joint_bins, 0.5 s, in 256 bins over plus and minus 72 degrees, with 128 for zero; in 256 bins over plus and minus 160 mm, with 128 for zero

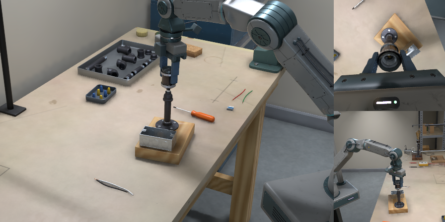R joints -55 42 -36 67 25 78 98, 554 361 217, -1 2 -100, -97 -22 0, 50. Torso joints 566. Camera -860 886 920, 82 -30 -48, -33 -94 3

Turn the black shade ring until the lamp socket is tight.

121 132 113 128 138 131 204 109 128
